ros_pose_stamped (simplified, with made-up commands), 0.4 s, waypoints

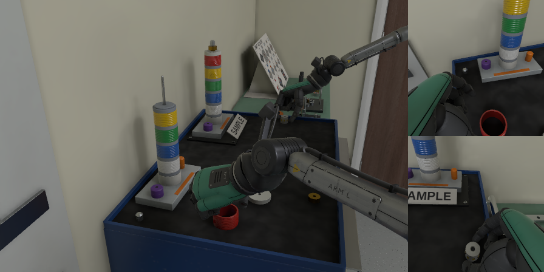R 463 -409 19, 19 47 -86, 92 -39 -1, 20, tips 15 22 124, 15 69 126, 6 44 74, -10 41 66, -22 39 59. L 541 178 65, 5 -50 -86, -100 -10 0, 49, tips 15 -3 125, 15 -90 126, 6 -44 74, -10 -40 66, -21 -39 60. Base. Camera 399 733 461, 26 -87 -41, -96 -28 -3
right_pose: {position: {x: 0.4633, y: -0.4094, z: 0.0187}, orientation: {x: -0.804, y: -0.534, z: -0.215, w: 0.147}}
right_gripper: {position: 0.0197}
right_thumb: {thumb_x: 0.0152, thumb_y: 0.0216, thumb_z: 0.1243}
right_index: {index_x: 0.0153, index_y: 0.0690, index_z: 0.1258}
right_middle: {middle_x: 0.0064, middle_y: 0.0436, middle_z: 0.0738}
right_ring: {ring_x: -0.0103, ring_y: 0.0407, ring_z: 0.0656}
right_little: {little_x: -0.0217, little_y: 0.0390, little_z: 0.0594}
left_pose: {position: {x: 0.5412, y: 0.1776, z: 0.0653}, orientation: {x: 0.716, y: -0.648, z: 0.192, w: 0.176}}
left_gripper: {position: 0.0492}
left_thumb: {thumb_x: 0.0149, thumb_y: -0.0029, thumb_z: 0.1245}
left_index: {index_x: 0.0148, index_y: -0.0903, index_z: 0.1255}
left_middle: {middle_x: 0.0064, middle_y: -0.0438, middle_z: 0.0743}
left_ring: {ring_x: -0.0101, ring_y: -0.0403, ring_z: 0.0660}
left_little: {little_x: -0.0214, little_y: -0.0390, little_z: 0.0596}
base: {forward: 0.0000, left: 0.0000, turn_left: 0.000}

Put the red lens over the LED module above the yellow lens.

right_pose: {position: {x: 0.4638, y: -0.4097, z: 0.0186}, orientation: {x: -0.804, y: -0.534, z: -0.215, w: 0.147}}
right_gripper: {position: 0.0089}
right_thumb: {thumb_x: 0.0152, thumb_y: 0.0279, thumb_z: 0.1243}
right_index: {index_x: 0.0164, index_y: 0.0582, index_z: 0.1259}
right_middle: {middle_x: 0.0063, middle_y: 0.0436, middle_z: 0.0735}
right_ring: {ring_x: -0.0103, ring_y: 0.0406, ring_z: 0.0656}
right_little: {little_x: -0.0215, little_y: 0.0393, little_z: 0.0593}
left_pose: {position: {x: 0.5415, y: 0.1778, z: 0.0651}, orientation: {x: 0.716, y: -0.648, z: 0.192, w: 0.176}}
left_gripper: {position: 0.0490}
left_thumb: {thumb_x: 0.0150, thumb_y: -0.0028, thumb_z: 0.1245}
left_index: {index_x: 0.0149, index_y: -0.0905, index_z: 0.1255}
left_middle: {middle_x: 0.0064, middle_y: -0.0435, middle_z: 0.0741}
left_ring: {ring_x: -0.0101, ring_y: -0.0403, ring_z: 0.0661}
left_little: {little_x: -0.0212, little_y: -0.0391, little_z: 0.0596}
